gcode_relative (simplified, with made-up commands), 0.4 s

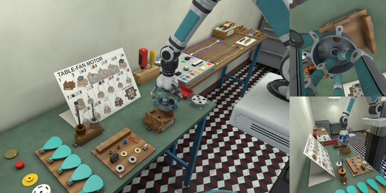R 516 73 124, -1 0 -100, 97 23 -1, 78, tips 0 -57 148, 12 -4 147, 24 34 148, -25 35 148, -12 -4 147. Base. Camera 4 819 761, 54 -62 -57, -74 -68 4

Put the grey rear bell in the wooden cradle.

G91 G1 X8.3 Y19.7 Z-6.0 A0.3 B0.0 C-11.8 S63.1
